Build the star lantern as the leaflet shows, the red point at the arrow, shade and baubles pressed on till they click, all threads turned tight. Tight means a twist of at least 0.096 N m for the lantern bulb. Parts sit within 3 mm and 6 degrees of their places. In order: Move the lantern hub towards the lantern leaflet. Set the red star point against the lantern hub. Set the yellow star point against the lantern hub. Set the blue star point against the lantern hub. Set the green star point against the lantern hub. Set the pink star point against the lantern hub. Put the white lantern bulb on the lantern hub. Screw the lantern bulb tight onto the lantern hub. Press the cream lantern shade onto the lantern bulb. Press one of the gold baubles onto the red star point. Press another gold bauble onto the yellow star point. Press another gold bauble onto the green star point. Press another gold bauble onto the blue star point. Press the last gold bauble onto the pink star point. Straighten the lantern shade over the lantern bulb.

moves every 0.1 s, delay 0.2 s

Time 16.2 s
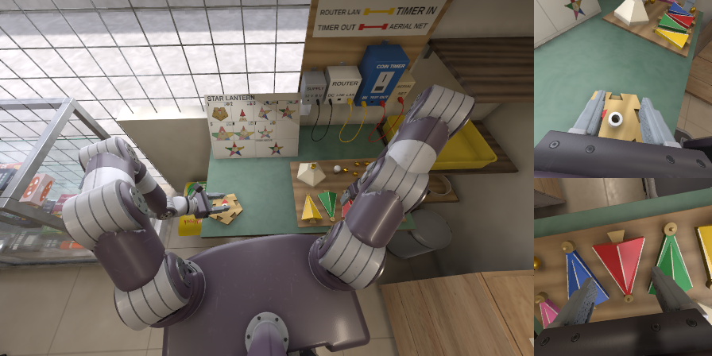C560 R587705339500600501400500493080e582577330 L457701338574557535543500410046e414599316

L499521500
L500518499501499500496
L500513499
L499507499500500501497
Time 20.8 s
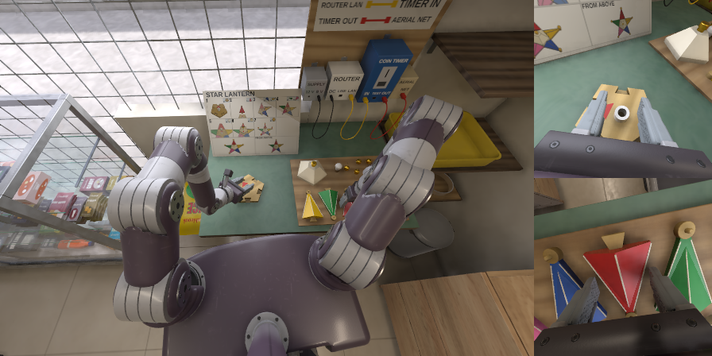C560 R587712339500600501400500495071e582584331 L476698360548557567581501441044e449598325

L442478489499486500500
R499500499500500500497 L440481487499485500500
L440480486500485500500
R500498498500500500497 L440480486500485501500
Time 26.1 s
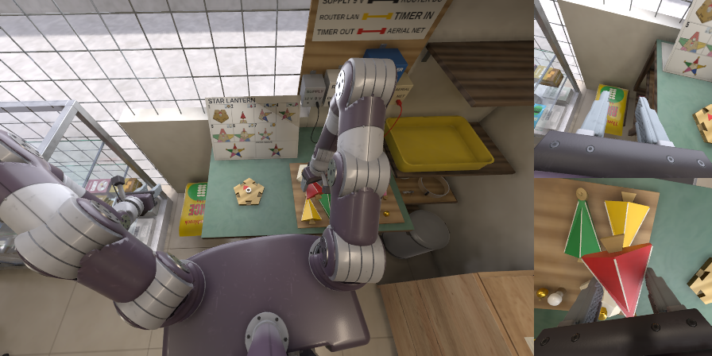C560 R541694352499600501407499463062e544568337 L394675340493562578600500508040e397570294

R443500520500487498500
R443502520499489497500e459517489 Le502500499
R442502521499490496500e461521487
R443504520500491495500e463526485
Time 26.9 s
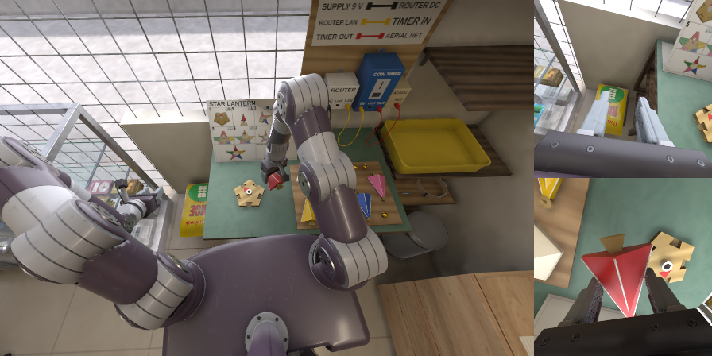C560 R504699365494600501418495443062e517576339 L394679340494562578600500508040e398574294

R359515545e421580484
R347521549e414594485
R339530551499493493500e410606485
R333539553e407619486
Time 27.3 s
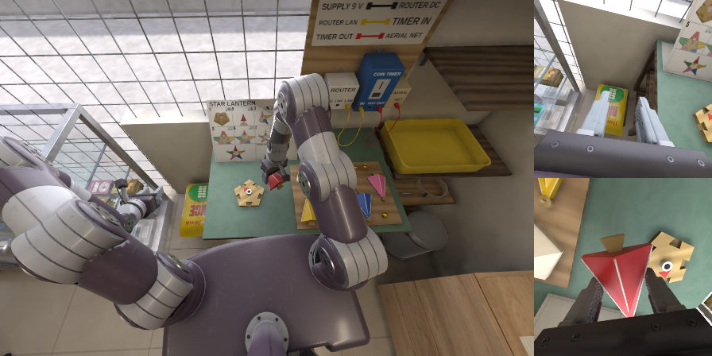C560 R504699365493600501418495443062e517576339 L394679340494562578600500508040e398574294

R331550554e405631487
R329561555e404642488
R329570555e403650488
R329577555e403657489
R329580555e403660489
Re403660489
Re403660489
Re403660489
R501499499500500500500
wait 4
R498500499499501503500
R495500500497502506500
R493500501497503508500
R491499501498503509500
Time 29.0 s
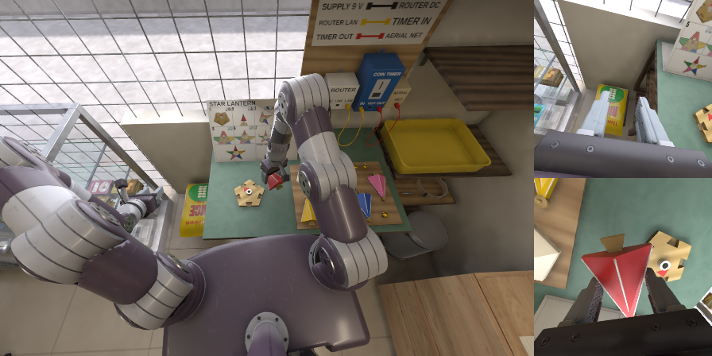C560 R503699365490600499417492444062e518577339 L394679340494562578600500508040e398574294

R489499501500504510500
R488500502503504512500
R488500502505504512500
R488499503507504511500
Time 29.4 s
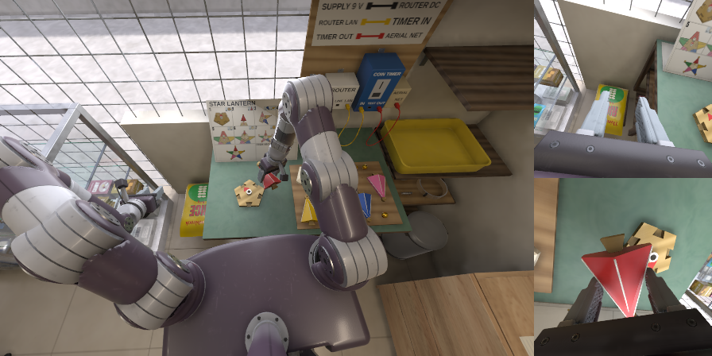C560 R498699365476597499417479449062e520578340 L394679340494562578600500508040e398574294

R488498504510503509500
R489499504513503507500
R489499504514502504500
R490499504515501501500
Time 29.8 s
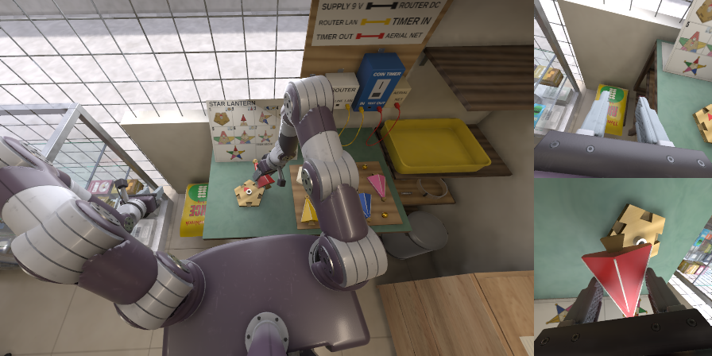C560 R492700367462592512418473450062e521579341 L394678340494562578600500508040e398574294

R491500503514500498500
R492500503513499495500
R493500503512499493500
R494499502510499492500
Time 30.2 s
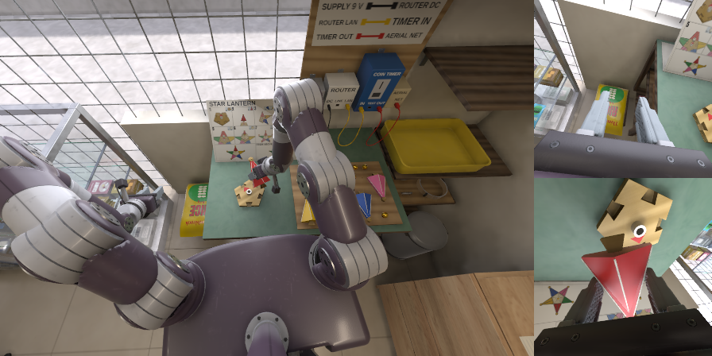C560 R488700370462587532417484446062e515580340 L394679340494562578600500508040e398574294

R496499500508498491500
R497500500506498492500
R498500500
R500499499501500499500
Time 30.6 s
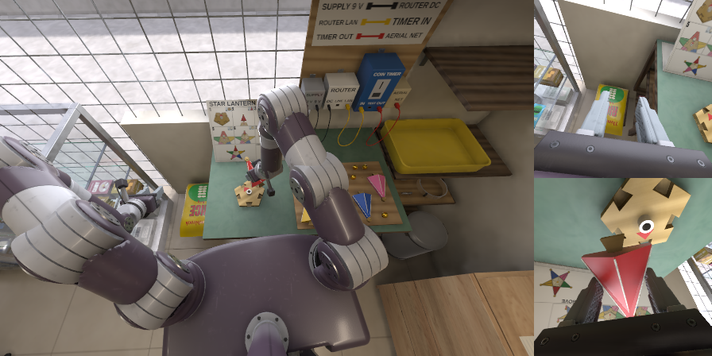C560 R485700371472586543418502443062e507581336 L394679340494562578600500508040e398574294

hold
hold
hold
hold
hold
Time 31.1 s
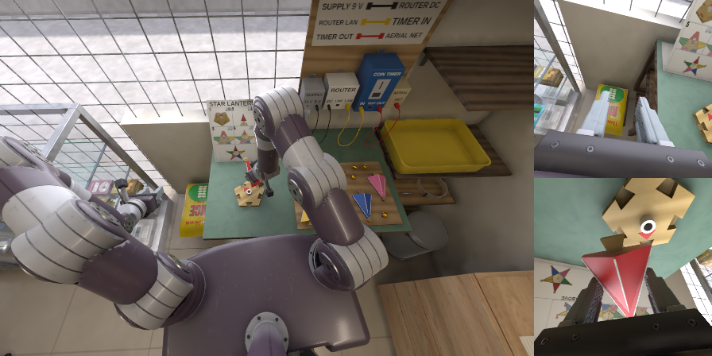C560 R485700371474586545418505443062e505581335 L394679340494562578600500508040e398574294

R501499500
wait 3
R496502501497500498500
R489506503493499497500
R482511506489499495500
R475514508485498492500
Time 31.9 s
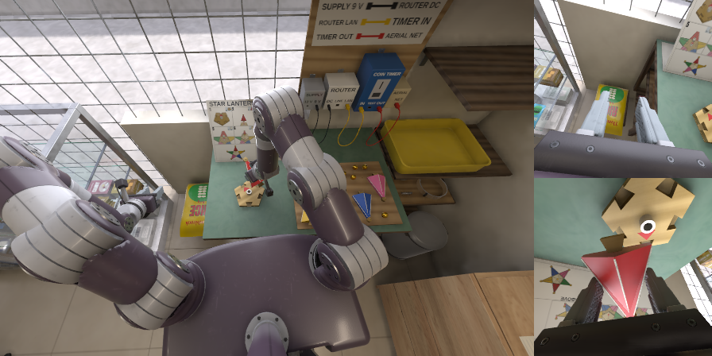C560 R484701371475587543418505443062e504581335 L394678340494562578600500508040e398574294

R471516509483498490500
R471516510483499489500
R474514508485499490500
R479512507488499492500
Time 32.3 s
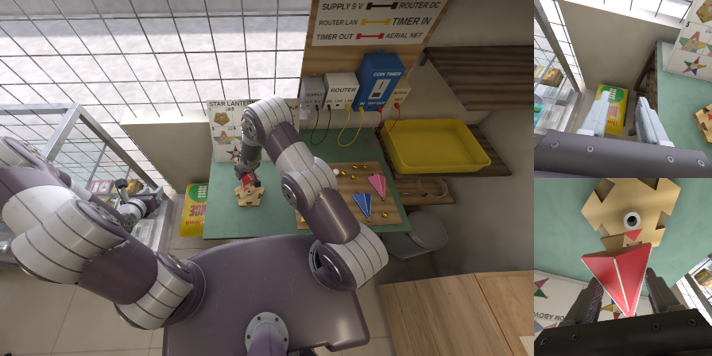C560 R473707375485596523420502440061e499589335 L394679340494562578600500508040e398574294

R485514505491499495500
R490517503494499497500
R495517501498499498500
R499514500
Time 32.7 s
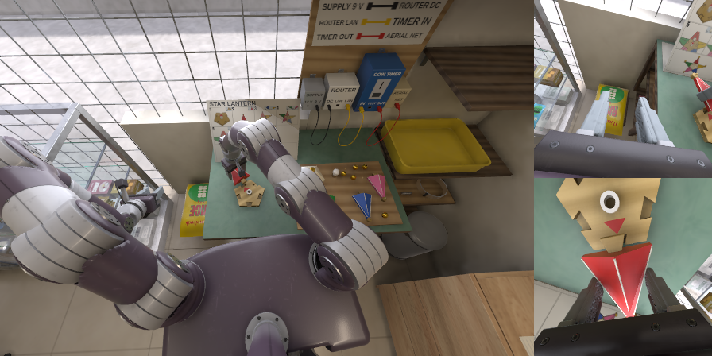C560 R463714378498600503421501439062e494607336 L394679340494562578600500508040e399574294

R500507500500500500500
R501501500
hold
R501499499501500501500
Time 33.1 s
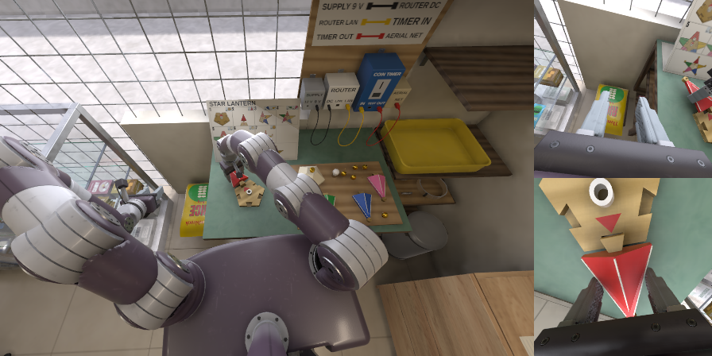C560 R462720379501600500421501438062e493617336 L394679340494562578600500508040e399574294

hold
hold
hold
R502501500
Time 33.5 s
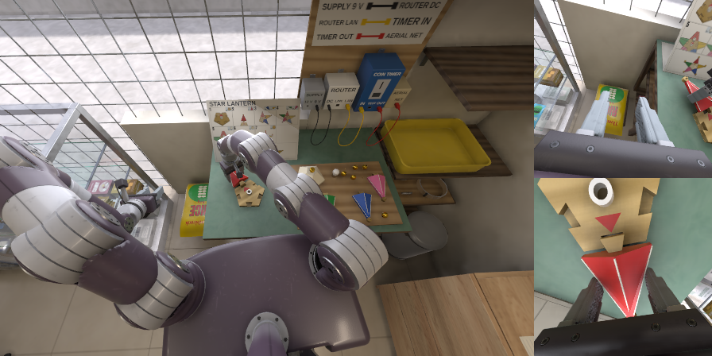C560 R462720379500600501421501438062e493617336 L394679340494562578600500508040e399574294

R502503501500501500500
R502503501
R502503500
R502504500
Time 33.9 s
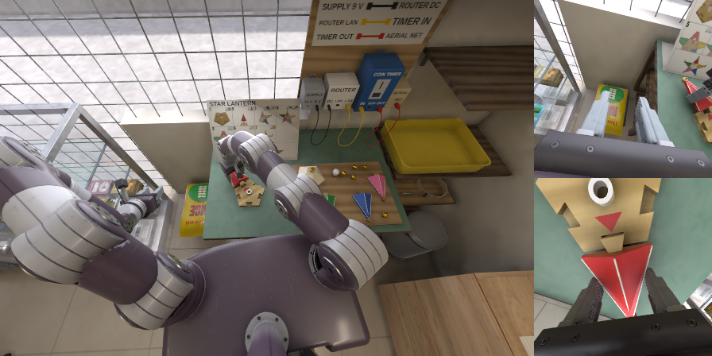C560 R462722379500600501421501439062e494618336 L394679340494562578600500508040e399574294

R502503500500501500500
R501503500
R501503500
R501503499
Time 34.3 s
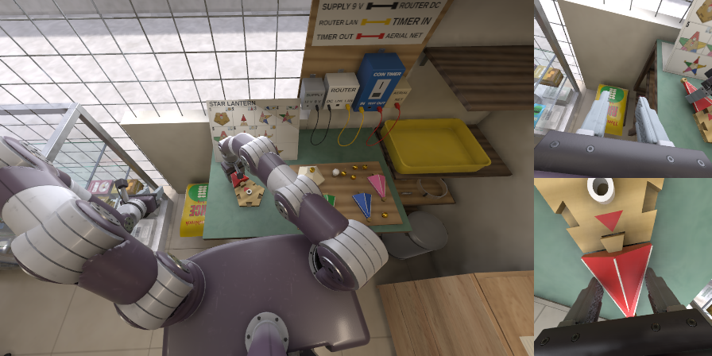C560 R462723379500600501420501440062e494620336 L394679340494562578600500508040e399574294

R501503499
R501503499
R501503499
R501504499
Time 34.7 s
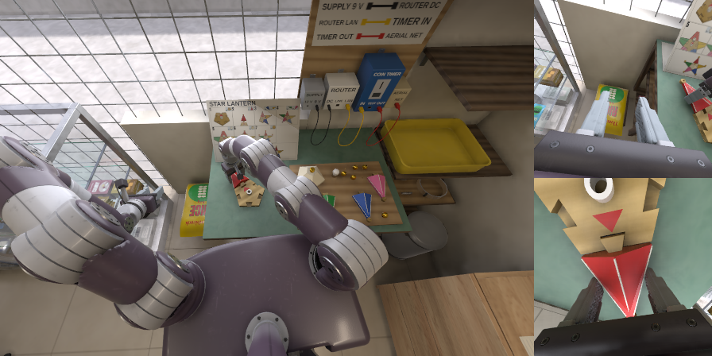C560 R462725380500600501420501440062e494623336 L394679340494562578600500508040e399574294

R501504499
R501503499
R501502500
R501501499
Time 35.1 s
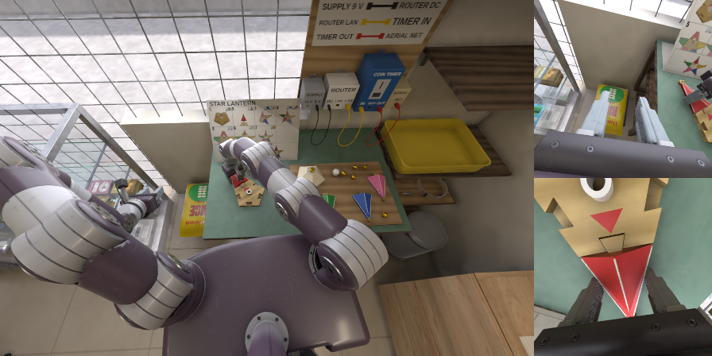C560 R462727380500600501420501440062e494625335 L394679340494562578600500508040e399574294

R501500499
hold
hold
R501500499500500500515
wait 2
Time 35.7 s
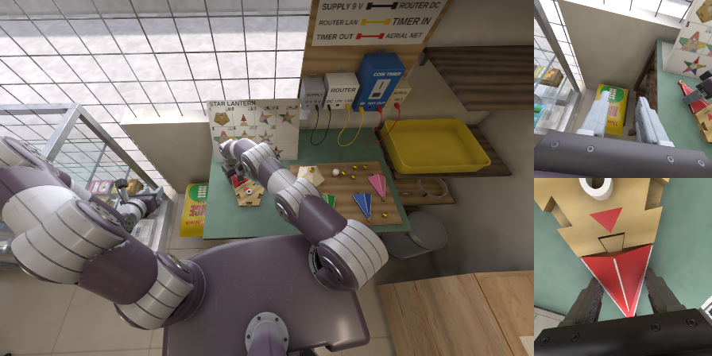C560 R462728380500600501420501440061e495627335 L394679340494562578600500508040e398574294

hold
R501494499
R502484498
R507475496500500500503
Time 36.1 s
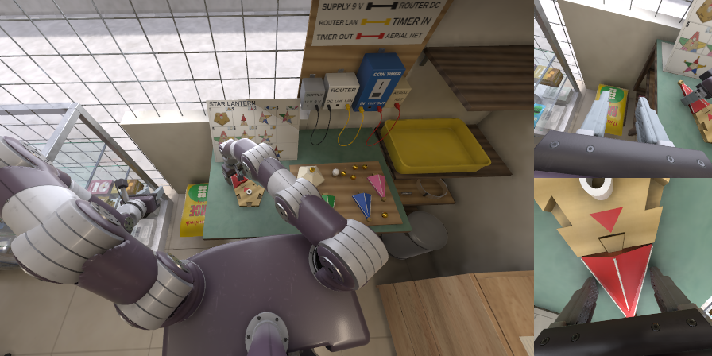C560 R462728380500600500420500440076e495627335 L394679340494562578600500508040e398574294

R517470491500501500500
R530473484500503500500
R544483476500504500500
R552490472499505500500
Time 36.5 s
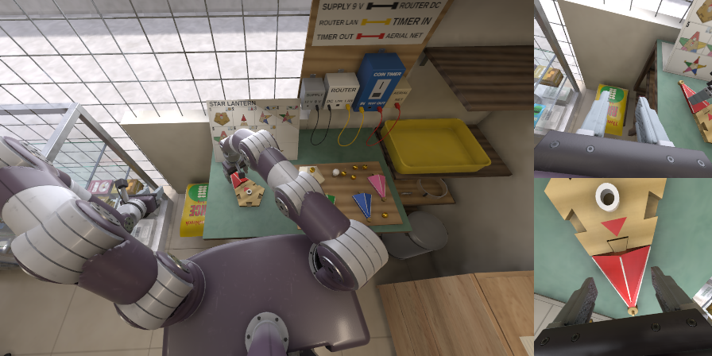C560 R466719378500600501420501440079e495612337 L394679340494562578600500508040e399574293

R555492471499505499500
R556494471499506499500
R556496471499508500500
R553497473499508500500
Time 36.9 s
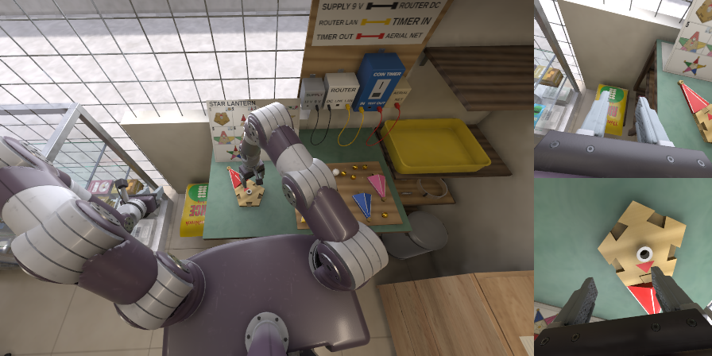C560 R486713367500600501416500446079e503593339 L394678340494562578600500508040e398574294

R546497477499508499500
R536498482499507499500
R526499487500505499500
R524500489500506500500
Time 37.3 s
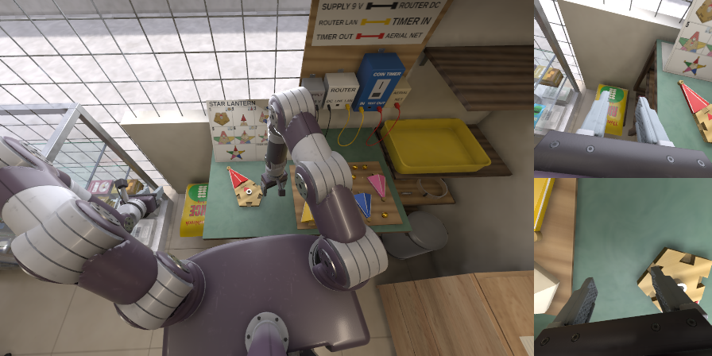C560 R508712356499600501410500456079e514585341 L394678340494562578600500508040e398574294

R529500487499508500500
R538501481499510500500
R547501474500513500500
R548501472500515499500
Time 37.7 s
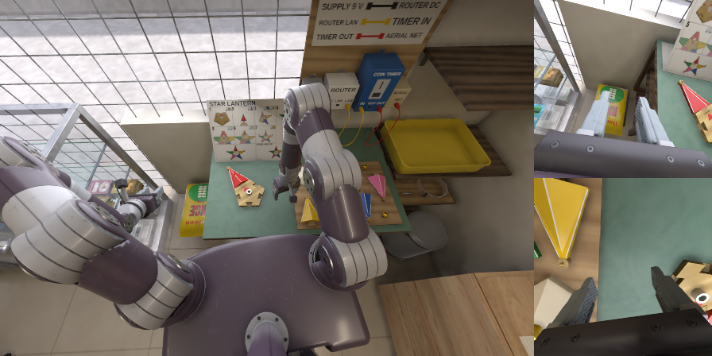C560 R520712350500600500406500466079e523584343 L394679340494562578600500508040e398574294

R545502473500515499500
R534505479500511499500
R520508487500507499500
R510508493
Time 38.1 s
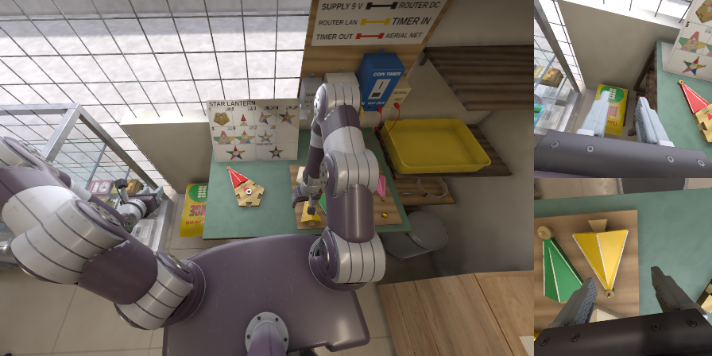C560 R540713339499600500401499486079e541585346 L394678340494562578600500508040e398574294

hold
hold
hold
hold
